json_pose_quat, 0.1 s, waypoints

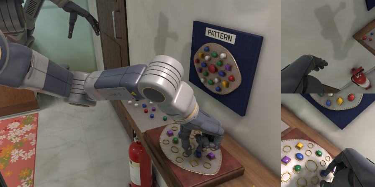R 484 -289 55, -5 0 -100, 100 1 -5, 7, tips 15 30 125, 16 60 125, 7 44 74, -10 40 66, -21 39 60. L 332 342 231, 0 0 -100, -100 0 0, 96, tips 15 12 123, 21 -106 124, 4 -106 125, -13 -107 122, -28 -104 102. Base. Camera 227 -611 424, 31 83 -47, 93 -37 -4
{"right": {"position": [0.484, -0.289, 0.055], "rotation": [0.016, -0.704, -0.709, 0.018], "gripper": 0.007, "thumb": [0.015, 0.030, 0.125], "index": [0.016, 0.060, 0.125], "middle": [0.007, 0.044, 0.074], "ring": [-0.010, 0.040, 0.066], "little": [-0.021, 0.039, 0.060]}, "left": {"position": [0.332, 0.342, 0.231], "rotation": [0.001, -0.707, 0.707, 0.001], "gripper": 0.096, "thumb": [0.015, 0.012, 0.123], "index": [0.021, -0.106, 0.124], "middle": [0.004, -0.106, 0.125], "ring": [-0.013, -0.107, 0.122], "little": [-0.028, -0.104, 0.102]}, "base": [0.000, 0.000, 0.000]}

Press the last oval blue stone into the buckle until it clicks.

{"right": {"position": [0.482, -0.284, 0.060], "rotation": [0.029, -0.704, -0.709, 0.031], "gripper": 0.013, "index": [0.014, 0.072, 0.127], "little": [-0.021, 0.039, 0.059]}, "left": {"position": [0.334, 0.341, 0.232]}}
